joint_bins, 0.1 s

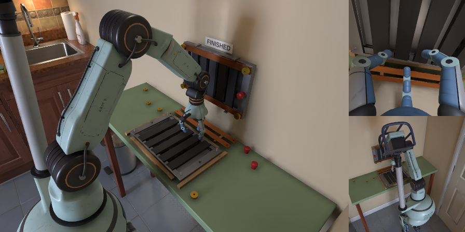R joints -3 21 105 -2 44 -67, 466 18 51, 2 -2 -100, 32 95 -1, 58, tips 0 -45 147, 38 22 147, -18 11 147. Torso joints 252. Base. Camera -67 -503 677, 50 63 -59, 78 -63 -2

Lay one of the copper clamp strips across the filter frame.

126 135 115 129 134 139 104 128 128 128 128 128 128 128 128 128 128 128 128 128
